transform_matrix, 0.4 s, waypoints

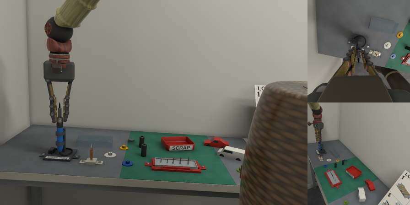R 810 14 949, 0 0 -100, -62 -78 0, 19. Camera 97 529 1197, 54 -81 -21, -82 -56 7
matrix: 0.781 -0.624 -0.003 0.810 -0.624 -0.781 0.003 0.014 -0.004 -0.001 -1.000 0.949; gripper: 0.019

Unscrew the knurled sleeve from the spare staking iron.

matrix: 0.946 0.324 0.002 0.811 0.324 -0.946 0.001 0.014 0.003 -0.001 -1.000 0.949; gripper: 0.010
